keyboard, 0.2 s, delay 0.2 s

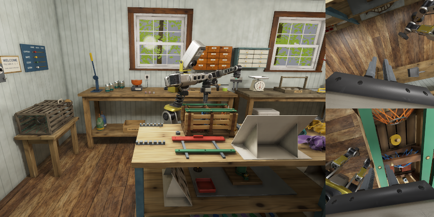R 358 354 1427, 0 100 0, 5 0 -100, 32. L 756 311 1821, 0 100 0, -89 0 46, 19. Base. Camera 1403, 0 28 96, 100 -1 0

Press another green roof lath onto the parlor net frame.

R> x19
